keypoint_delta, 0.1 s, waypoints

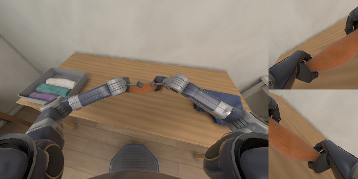R 150 487 400, -10 99 12, -9 -13 99, 25, tips 15 28 124, 21 67 126, 4 68 126, -13 63 122, -28 64 109. L -45 485 389, 9 99 13, 1 13 -99, 20, tips 15 -30 125, 21 -65 125, 4 -65 126, -12 -60 122, -28 -61 109. Base. Head 0 52. Camera 1425, 0 79 62, 100 0 0

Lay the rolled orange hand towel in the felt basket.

R482488505501498492499503483t500502500i500499499m500500500r500500500 L482489504500499506501499497t500499500i500500500m500501500r500500500l500499500 B500500500 E501500
